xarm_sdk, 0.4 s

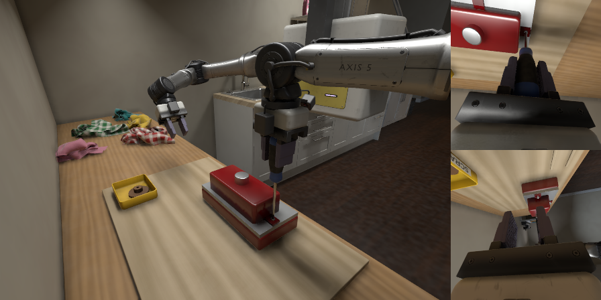R 451 -269 175, 2 66 -75, -100 3 0, 34. L 433 156 228, 0 0 -100, 9 100 0, 29. Base. Camera 761 436 427, -53 -75 -40, -80 59 -3
right.set_servo_cartesian([451.2, -269.1, 175.0, 179.8, 41.7, -92.1])
right.set_gripper_position(304)
left.set_servo_cartesian([432.6, 155.5, 228.4, -179.8, 0.1, 175.0])
left.set_gripper_position(260)
base.move(0.0, 0.0, 0.0)

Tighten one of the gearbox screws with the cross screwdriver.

right.set_servo_cartesian([450.8, -269.2, 174.9, 179.7, 41.7, -92.1])
left.set_servo_cartesian([432.7, 155.5, 225.4, -179.8, 0.0, 154.1])
left.set_gripper_position(3)
base.move(0.0, -0.2, 0.0)
